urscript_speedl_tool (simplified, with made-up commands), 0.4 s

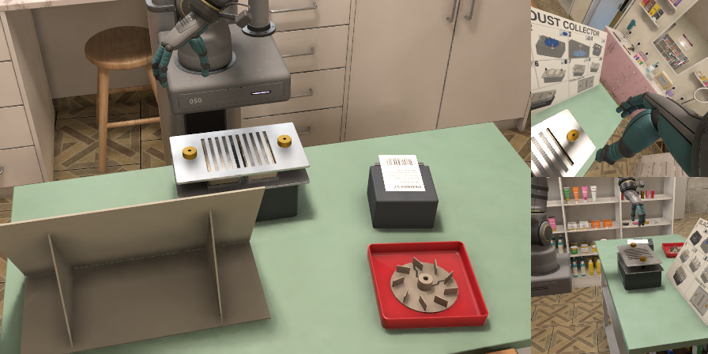R -151 675 1109, 0 100 0, -93 0 -36, 66, tips 13 0 105, 20 78 106, 6 78 106. Base. Camera 1748, 0 64 77, 100 0 0

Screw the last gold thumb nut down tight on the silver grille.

halt
